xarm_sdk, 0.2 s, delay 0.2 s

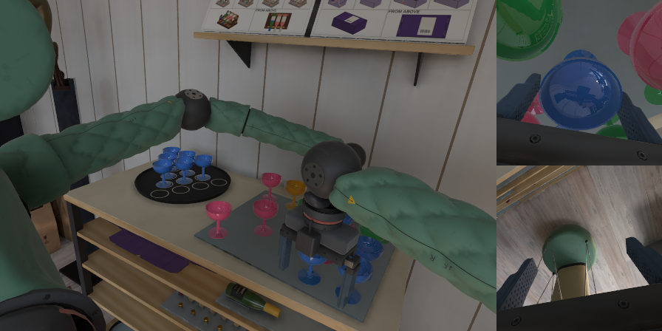R 482 -206 234, 0 0 -100, 0 -100 0, 110. L 949 -30 99, -1 0 -100, 80 -60 -1, 92. Base. Camera 81 -407 611, 68 63 -37, 69 -72 6
right.set_servo_cartesian([482.2, -206.3, 234.4, 180.0, 0.1, 0.0])
right.set_gripper_position(850)
left.set_servo_cartesian([949.0, -30.3, 99.1, -179.6, 0.1, 53.3])
left.set_gripper_position(708)
base.move(0.0, 0.0, 0.0)

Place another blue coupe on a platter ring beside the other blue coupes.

right.set_servo_cartesian([482.4, -206.0, 234.3, 179.9, 0.2, 0.0])
left.set_servo_cartesian([949.3, -30.5, 102.4, -179.5, 0.1, 53.3])
left.set_gripper_position(647)
